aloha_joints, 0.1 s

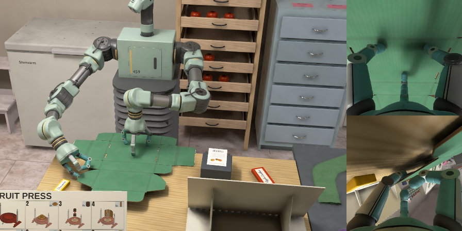R joints 65 26 -48 51 -105 67 74, 743 -149 826, 46 68 -57, -22 71 67, 10, tips 0 -1 148, 17 9 108, -16 10 108. L joints 79 14 -78 92 -144 123 153, 501 16 817, 2 -1 -100, -50 86 -2, 94, tips 0 55 147, 48 -27 146, -47 -27 146. Torso joints 249. Base. Camera 2087 317 1938, -85 -7 -51, -10 100 2
[1.384, 0.248, -1.356, 1.606, -2.513, 2.140, 2.676, 0.66, 0.000, 0.055, 0.147, 0.048, -0.027, 0.146, -0.047, -0.027, 0.146, 1.129, 0.446, -0.831, 0.885, -1.832, 1.170, 1.295, 0.07, 0.000, -0.001, 0.148, 0.017, 0.009, 0.108, -0.016, 0.010, 0.108, 0.249, 0.000, 0.000, 0.000]

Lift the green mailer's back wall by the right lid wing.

[1.370, 0.240, -1.367, 1.576, -2.506, 2.134, 2.657, 0.67, 0.000, 0.055, 0.146, 0.049, -0.028, 0.147, -0.048, -0.028, 0.146, 1.072, 0.477, -0.718, 0.940, -1.696, 1.170, 1.164, 0.07, 0.000, 0.000, 0.147, 0.017, 0.009, 0.108, -0.016, 0.010, 0.108, 0.248, 0.000, 0.000, 0.000]
